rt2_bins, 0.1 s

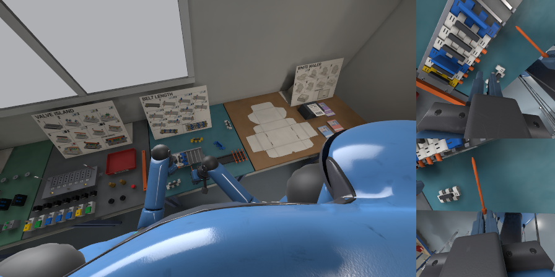R 313 -7 60, 0 37 -93, 0 -93 -37, 6. L 400 102 89, 0 0 -100, -89 -46 1, 13. Base. Camera 96 -19 848, 51 -14 -85, -27 -96 0

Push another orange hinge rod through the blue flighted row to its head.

0 131 140 125 132 129 129 254 121 134 126 129 127 106 221 128 128 128
